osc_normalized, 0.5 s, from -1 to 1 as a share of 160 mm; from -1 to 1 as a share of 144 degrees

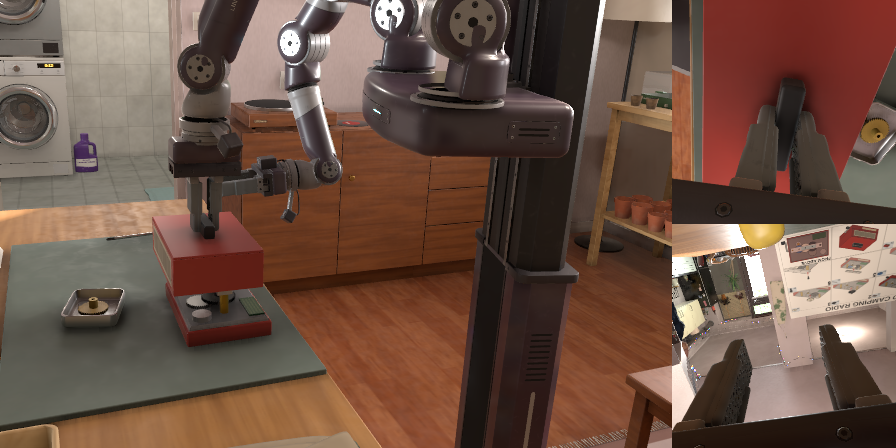R 404 -254 954, 97 25 -8, -25 97 0, 54. L 416 157 1010, 2 1 -100, 96 27 2, 15. Base. Camera 352 1134 1331, -13 -94 -31, -99 12 4

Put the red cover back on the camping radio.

[0.002, -0.001, -0.001, 0.000, 0.000, 0.000, -0.15, -0.060, -0.086, -0.062, 0.000, 0.000, 0.000, 0.99, 0.000, 0.000, 0.000]
